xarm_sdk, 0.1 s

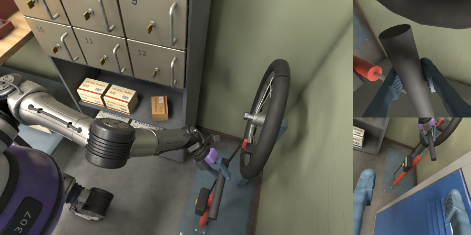R 398 -72 894, 31 79 -53, 94 -19 28, 100. L 654 357 690, 75 -19 -63, 64 0 77, 23. Camera 590 16 1492, -18 54 -82, 95 32 0
right.set_servo_cartesian([397.6, -72.4, 893.9, 152.0, -53.4, 101.9])
right.set_gripper_position(850)
left.set_servo_cartesian([654.1, 356.8, 689.8, 129.3, 7.3, 81.6])
left.set_gripper_position(193)

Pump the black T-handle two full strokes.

right.set_servo_cartesian([400.9, -70.8, 891.8, 152.6, -53.3, 101.4])
left.set_servo_cartesian([652.2, 356.4, 657.2, 131.9, 7.0, 82.4])
left.set_gripper_position(0)
